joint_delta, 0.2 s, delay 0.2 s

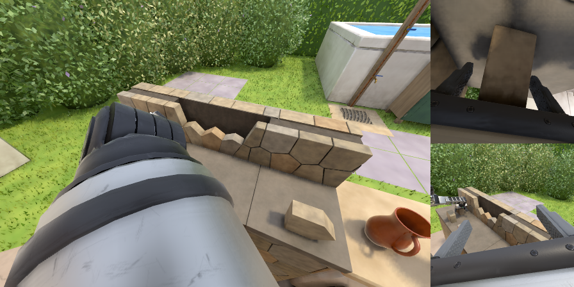R joints 46 36 -6 116 -66 72 -43, 392 -102 1305, 9 99 -7, 94 -7 33, 110. L joints -38 48 44 60 24 -69 89, 15 780 819, -38 46 -80, -77 -64 -1, 95. Torso joints 481. Base. Head 63 43. Camera 77 73 1359, 33 65 -69, 89 -45 0

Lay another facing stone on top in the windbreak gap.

L500500500500500500500458 B500500500
